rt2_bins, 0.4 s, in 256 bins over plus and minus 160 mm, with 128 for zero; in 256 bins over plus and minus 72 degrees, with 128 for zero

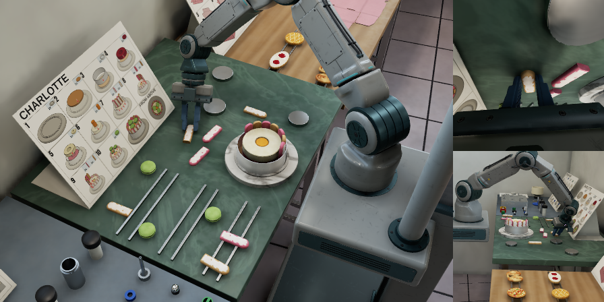R 559 -28 17, -15 56 -82, -97 -25 0, 22. Base. Camera 40 898 1065, 27 -62 -74, -92 -39 -1

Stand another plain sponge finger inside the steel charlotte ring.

0 111 137 149 117 148 115 205 128 128 128
